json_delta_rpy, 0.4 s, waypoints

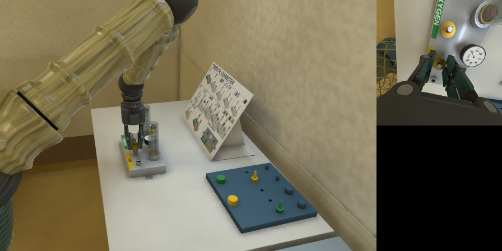R 683 32 89, 0 -1 -100, 80 -61 1, 27. Base. Camera -102 -822 743, 71 54 -45, 62 -78 3

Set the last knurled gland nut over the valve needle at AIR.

{"arm": {"position": {"x": 0.1, "y": -0.5, "z": -6.4}, "grip": 0.18}, "base": {"forward": 0.4, "left": 0.0, "turn_left": 0.0}}
